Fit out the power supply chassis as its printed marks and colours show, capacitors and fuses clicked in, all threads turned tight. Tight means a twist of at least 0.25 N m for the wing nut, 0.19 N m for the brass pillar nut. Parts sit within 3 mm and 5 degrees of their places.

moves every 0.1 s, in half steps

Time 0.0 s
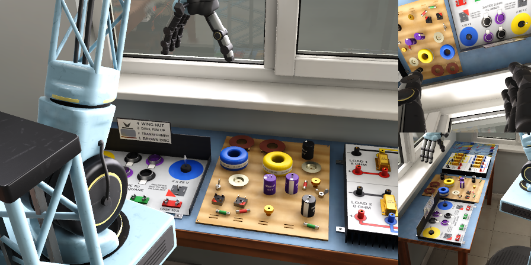C532 R496620554500600500414500551152t500408676i530590678m500590678r470590678e469507450

hold
B495500500
B482500500
B467500500
B458500500
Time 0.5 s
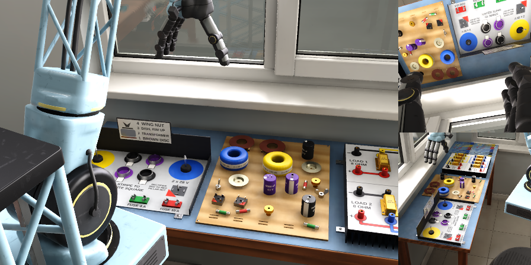C532 R491620545500600500414500551152t500408676i530590678m500590678r470590678e465507444

B460500500
B471500500
B487500500
hold
hold
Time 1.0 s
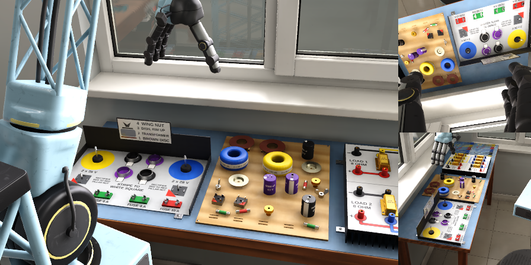C532 R486620537500600500414500551152t500408676i530590678m500590678r470590678e459507433

hold
hold
Ri500502499r500502499
Ri500511495r500511495
Ri500517491r500517491
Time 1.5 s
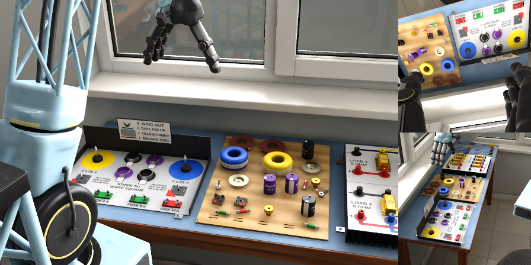C532 R486620536500600500414500551152t500408676i530596676m500590678r470596676e459507433

Ri500523487r500523487
Ri500521487r500521487
Ri500518487r500518487
Ri500511491r500511491
hold
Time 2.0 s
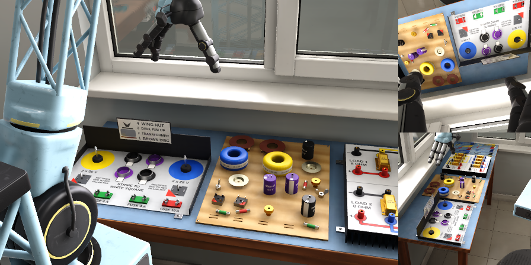C532 R486620536500600500414500551152t500407676i530623658m500590678r470623658e459507433

hold
R511488493500506500500t500504500m500497500
R526478485502514498500t500507500m500493500
R554484470504528496500t500509500m500491500
R582500457504540496500t500510500m500490500
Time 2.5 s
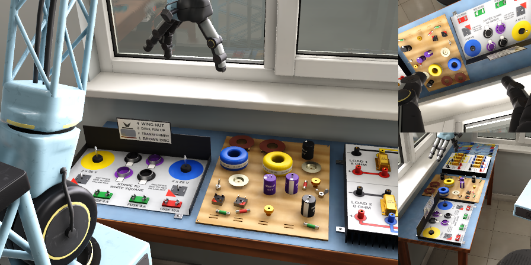C532 R495617532502600502423500564143t500415676i530625657m500582679r470625657e458506430

R597510449504548496500t500510499m500490499
R601516446505552495500t500508499m500489499
R601518446505552493500t500507499m500490499
R601520446503552492500t500506500m500490500
R601524446503552492500t500507500m500489500
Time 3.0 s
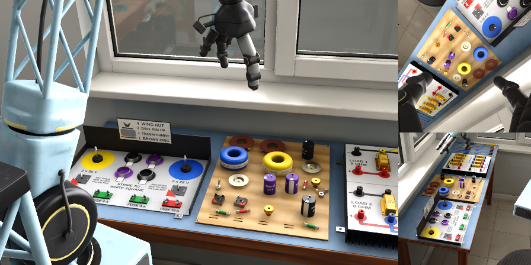C532 R523622517508600504462500593115t500427676i530625657m500566678r470625657e461505426

R597530449503550492500t500507500m500489500
R582554455501542494500t500508500m500488500
R565580465499532494500t500509500m500489500
R538600482498518496500t500509500m500488501
R513612493500506496500t500509500m500488501
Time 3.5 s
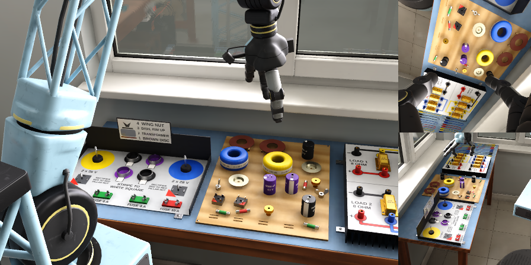C532 R540642508513599501492500600087t500438676i530625657m500548678r470625657e469510432

R500618498t500509500m500488500
R496620500500500498500t500509500m500488500
R498618502t500509500m500495500
R498616502t500509500m500495500
R496610500t500510500
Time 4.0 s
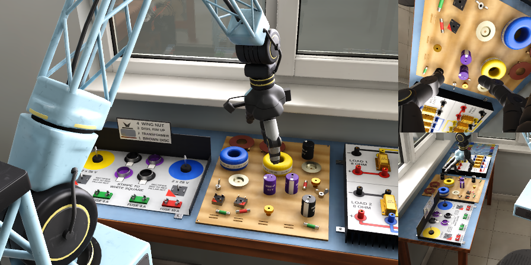C532 R541674508514599500493501600063t500450676i530625657m500536678r470625657e480520446

R496602500t500511500
R498578500t500512500
R498552500t500502499i500499501m500495499r500499501
R498524500t500503499i500493506m500492498r500493506
Rt500502500i500501500m500501500r500501500
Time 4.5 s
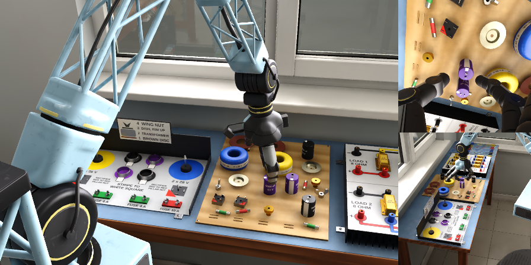C532 R540689508514599501492500600047t500459675i530622660m500530677r470622660e486529455

Rt500501500i500501499m500501500r500501499
Rt500504500i500499500m500498500r500499500
R500502500500498500500t500502500i500502499m500502500r500502499
R504516504500496500500m500499500
R507532509500494500500t500502500m500504500
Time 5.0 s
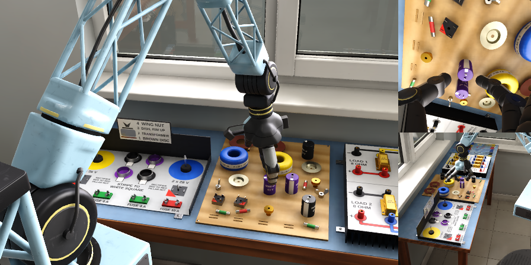C532 R541691509514599501490500600046t500462676i530625657m500532677r470625657e486530456

R505540507500494500500
R502538502
R498524498
hold
R500500500
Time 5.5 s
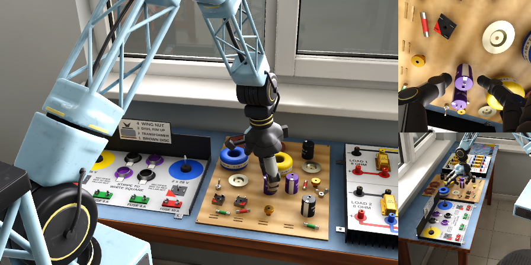C532 R541698509514599501488500599047t500464676i530625657m500534677r470625657e489534459

hold
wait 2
Rt500503500m500498500
Rt500507500m500494500
Rt500510500m500491500
Rt500511500m500489500
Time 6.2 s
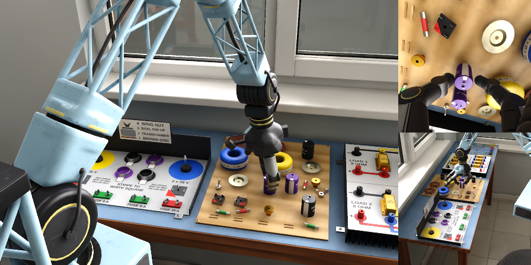C532 R541698510514599501488500599034t500470676i530625657m500528678r470625657e489534459

Rt500503500m500497500
Rt500510497i500497503m500485495r500497503
Rt500524489i500493506m500463482r500493506
Rt500537481i500493506m500446467r500493506
R498488500t500537481i500492506m500447467r500492506
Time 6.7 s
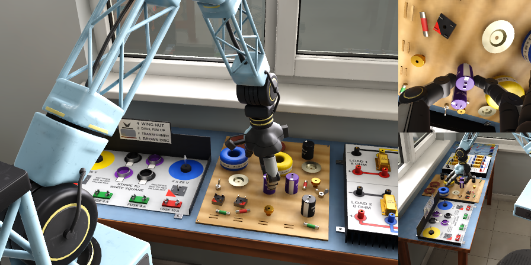C532 R541698510514599501488500599027t500475675i530619662m500525677r470619662e489534459

R496468502t500537481i500492506m500446466r500492506
R477454507500490500500i500492506r500492506
R444448517500474500500i500492505m500445466r500492505
R414460526500460500500i500492505r500492505
R396478530500450500500i500492505r500492505
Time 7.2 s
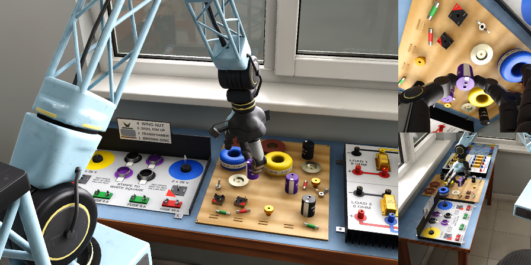C532 R527687514514599505466500594027t500475674i530607670m500525677r470607670e482526454

R387494533500448502500i500492505r500492505
R385498535500448502500
R387498535500448500500
R385500533500446500500
R385500535500446502500
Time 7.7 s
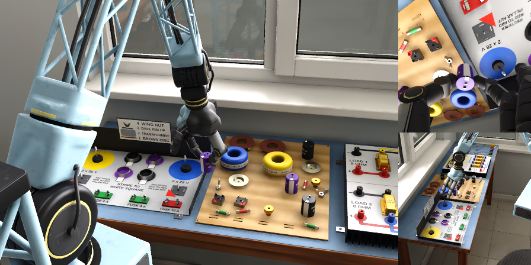C532 R495687523510599510424501566027t500475674i530600675m500525677r470600675e473522454

R387498535500448502500
R389500535500448502500
R387500537500448502500
R394500546500450502500
R404500561502454502500
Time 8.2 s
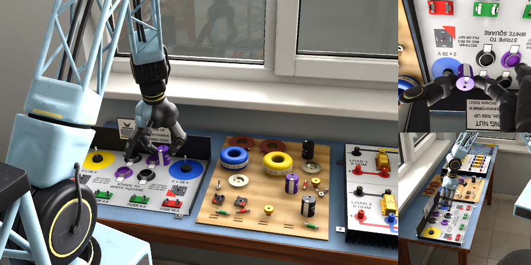C532 R465687534504599513403501522027t500475674i530600675m500525677r470600675e467523459

R430504578502468502500
R465508592500484502500
R489518579
R499530546
R500526518
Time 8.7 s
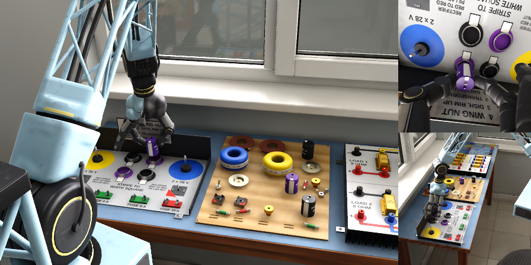C532 R458692552501599513401500511027t500475674i530600675m500525677r470600675e469533471

R500512504
hold
hold
hold
hold
R504502500502498500500
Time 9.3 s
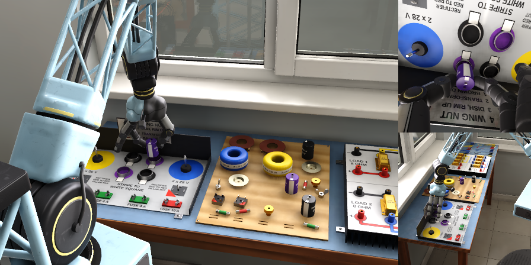C532 R458693553501599513401500511027t500475674i530600675m500525677r470600675e469534472

R506504501
R504506500
R502506500
R500510500
R500514500
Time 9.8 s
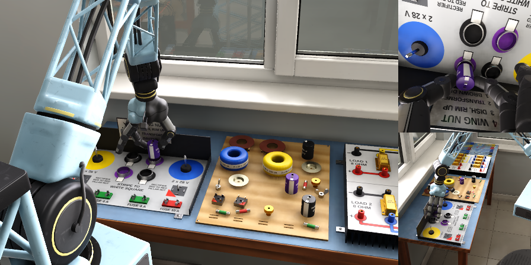C532 R459694553501599514401499511027t500475674i530600675m500525677r470600675e469535473

R500514500
R500514498
R500514498
R502518498
R502520498
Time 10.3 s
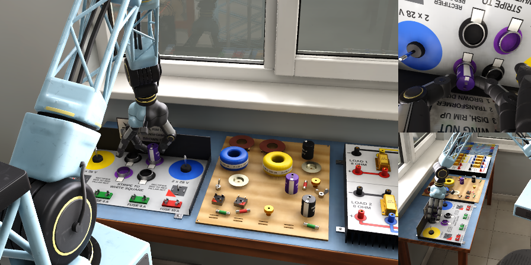C532 R458698553501599515401499510027t500475674i530600675m500525677r470600675e469537475

R500520498
R500526498498500500500t500535483m500445466
R500528498
R500522496
R500520496
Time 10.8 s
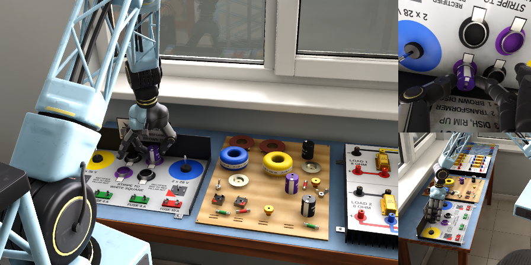C532 R459699553501599515401499510027t500476674i530600675m500525676r470600675e469538476

R500508496
R500496496
R500496496t500536482m500445467
R500496496
hold
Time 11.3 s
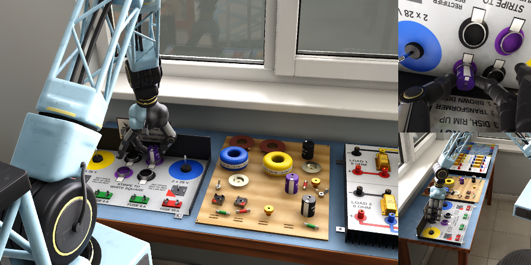C532 R459699553501599514401499510027t500475674i530600675m500525677r470600675e469538475

hold
Rt500520492m500469487
Rt500499500m500499500
R500494498m500500501
R500492496m500499500
R502480486t500500499m500499499
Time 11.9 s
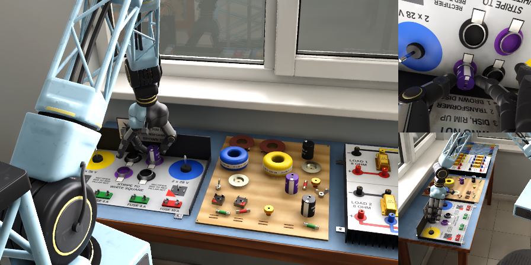C532 R459698553501599514401499510032t500473675i530600675m500528678r470600675e469538475

R502470470t500499500m500499499
R508472434t500496500m500502499
R519484406498502500500i500506497r500506497
R543490396496508502500t500495501i500514491m500503501r500514491
R568490403494512501500t500496501i500518488m500502501r500518488
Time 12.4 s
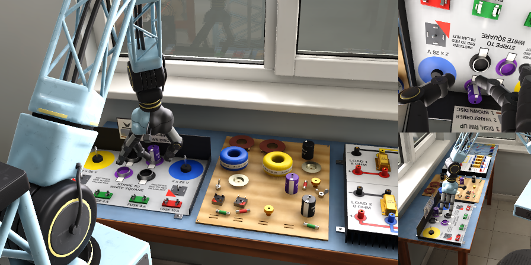C532 R465692532501599513401500514038t500469675i530608670m500530678r470608670e470527463

R587490412490514501500i500515489m500502501r500515489
R596488421490516501500t500497501i500510492r500510492
R600488425490518501500i500506495r500506495
R601486427490518501500
R595488429490516501500i500505496r500505496
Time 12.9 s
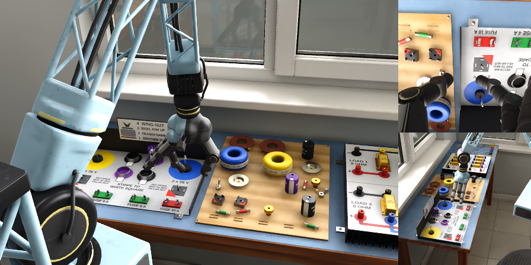C532 R492689510502600504404500529042t500466676i530622660m500532678r470622660e482523448

R586492434492514501500i500504497r500504497
R566500449492512501500
R544506469
R520506486498504500500
hold
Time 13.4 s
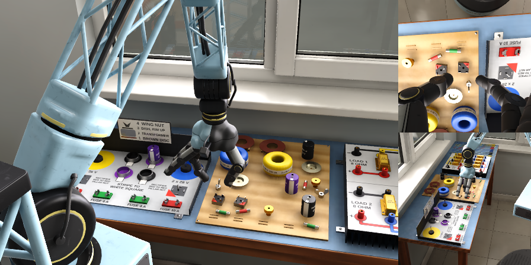C532 R505689500501600500407501537042t500466676i530624657m500532678r470624657e490523440

R500500500498500500500
hold
hold
R502518500500504500500t500502500m500499500
R504540502500508500500t500503499i500499501m500496499r500499501
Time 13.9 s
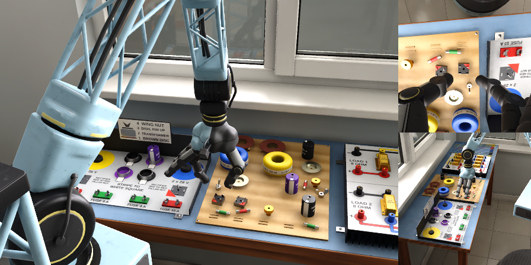C532 R505692500501600499408501538041t500467676i530624657m500531678r470624657e491524442

R504554502t500501500i500501500m500499500r500501500
R500556500500502498500t500502499i500499501m500497499r500499501
R500552498t500500501i500500499m500501500r500500499
R498542500
R500522500i500504497r500504497
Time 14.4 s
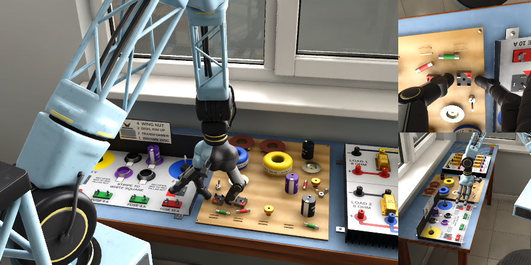C532 R505705501501600499408501540039t500468676i530620661m500530677r470620661e494532452

R500506500
R500504500i500504496r500504496
Ri500501499m500500501r500501499
Rt500502500
Rt500506500m500496501
hold
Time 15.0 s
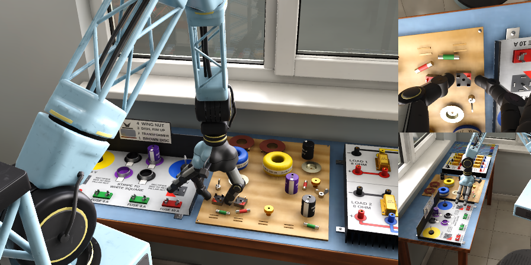C532 R505705501501600499408502540036t500470676i530625657m500529678r470625657e493532452

Rm500496500
Rt500506500m500495500
Rt500506500m500495500
Rm500495500
Rt500506499m500495500
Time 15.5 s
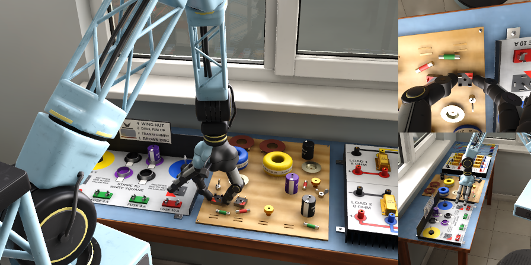C532 R505705501502600499408502540026t500475676i530625657m500525678r470625657e493532452

Rt500502499m500498499
Rt500505498i500496504m500494498r500495504
Rt500505498i500493506m500493498r500493506
Ri500493506r500493506
Ri500492506r500492506
Ri500492506r500492506
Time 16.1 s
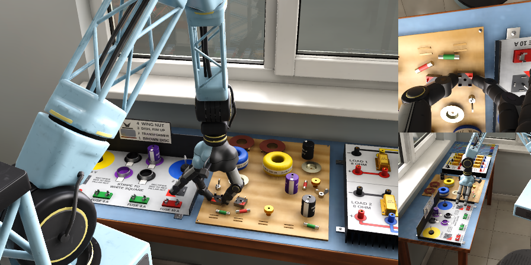C532 R505705501502600499408502540025t500476676i530617663m500524678r470617663e493532453

Ri500492506r500492506
Ri500492505r500492505
R500502500i500494504r500492505
R500498500
R500496500i500495503r500494503
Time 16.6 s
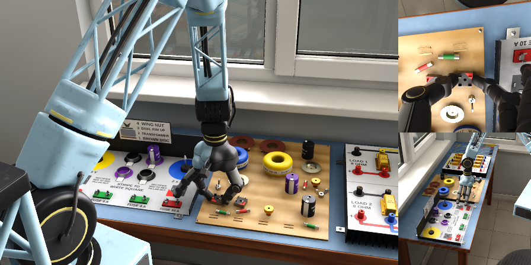C532 R505705501502600499408502540024t500476676i530607670m500524678r470605671e493532452

R498490500
R494474503i500497501r500496502
R481462510500498502500t500505499i500498501m500494498
R448464528500494502500i500498501
R416474544500490500500i500497501
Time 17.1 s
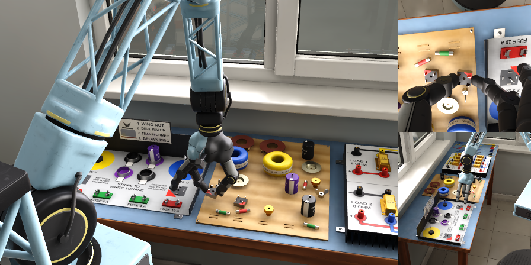C532 R500698503501600499408501538021t500478675i530602673m500522677r470600674e490528450

R399490554500488500500
R403500551500490500500
R427508538500492500500
R453512525
R478508512
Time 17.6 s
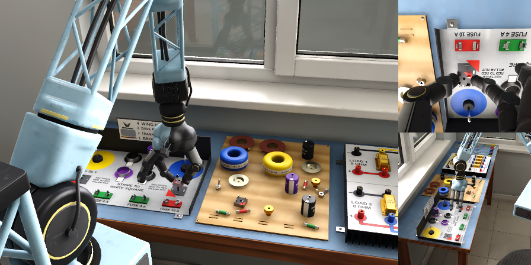C532 R478698515502600499405502530021t500478676i530599674m500522677r470600674e478528460

R494504503
hold
hold
R498500498495492487500e463498520
R498502498491486475500e437498535
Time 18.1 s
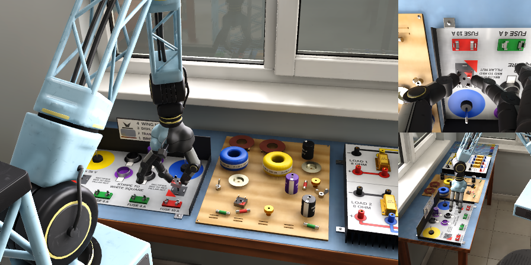C532 R478699515504600498404505528021t500478676i530599674m500522677r470600674e475528462

R494502501492490479500
R500504502
R502508498
R500514498
R498516500
